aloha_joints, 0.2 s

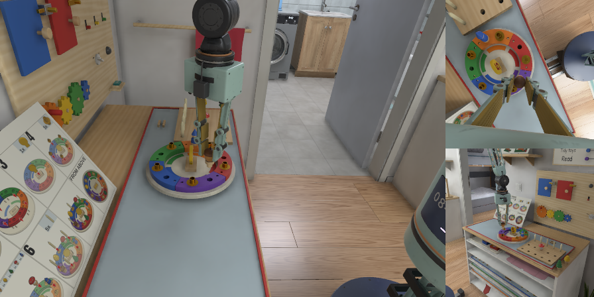R joints 21 45 120 -3 15 -73, 644 -243 136, 0 -2 -100, -82 57 -1, 32. Torso joints 160. Base. Camera 669 435 557, -7 -85 -52, -100 5 6
[0.369, 0.784, 2.090, -0.058, 0.261, -1.276, 0.18, 0.160, 0.000, 0.000, 0.000]

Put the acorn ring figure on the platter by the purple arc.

[0.354, 0.796, 2.098, 0.003, 0.250, -1.321, 0.13, 0.160, 0.000, 0.000, 0.000]
